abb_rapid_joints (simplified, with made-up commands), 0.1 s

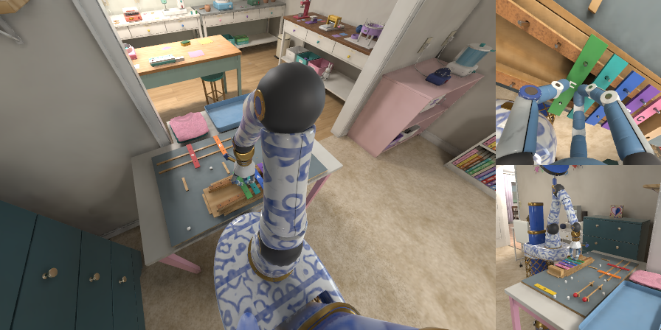R joints 20 14 11 136 -6 30 86, 364 -52 68, 0 0 -100, 0 -100 0, 9, tips 0 -24 147, 5 4 146, -5 4 146. Torso joints 464. Base. Camera 6 117 720, 53 -27 -80, -46 -89 0
MoveAbsJ [19.9,14.1,11.1,136.4,-5.9,29.9,85.9], v10, fine, tool0;
g_MoveTo 8.9;
Set_thumb [0.0,-24.5,146.8];
Set_index [4.7,4.1,146.3];
Set_middle [-5.0,4.2,146.3];
Set_torso [463.8];
Set_base [0.0,0.0,0.0];

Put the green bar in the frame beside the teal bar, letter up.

MoveAbsJ [19.8,14.1,11.1,136.4,-5.9,29.8,85.9], v10, fine, tool0;
g_MoveTo 26.3;
Set_thumb [0.0,2.9,132.4];
Set_index [-25.7,-14.9,117.8];
Set_middle [25.4,-14.4,117.8];
